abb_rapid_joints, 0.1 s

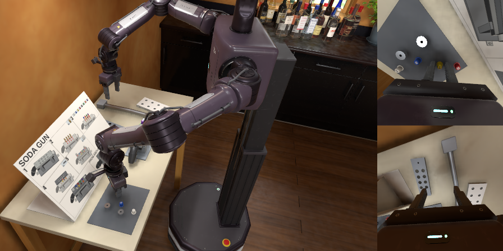R joints 103 29 -124 79 -65 16 -13, 566 -201 1016, 0 0 -100, -45 -89 0, 68. L joints 88 42 -126 86 -53 1 -16, 484 273 881, 0 0 -100, 49 -87 0, 25. Torso joints 860. Base. Camera 314 929 1812, -9 -75 -66, -100 5 9
T_ROB_R: MoveAbsJ [102.7,28.6,-123.6,78.5,-64.8,16.0,-13.2], vmax, fine, tool0;
T_ROB_R: g_MoveTo 68.4;
T_ROB_L: MoveAbsJ [87.9,42.3,-126.1,86.2,-52.5,0.7,-16.2], vmax, fine, tool0;
T_ROB_L: g_MoveTo 25.0;
Set_torso [860.1];
Set_base [0.0,0.0,0.0];

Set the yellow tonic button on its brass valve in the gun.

T_ROB_L: MoveAbsJ [87.9,42.6,-126.0,86.6,-52.2,0.2,-16.1], vmax, fine, tool0;
T_ROB_L: g_MoveTo 0.0;
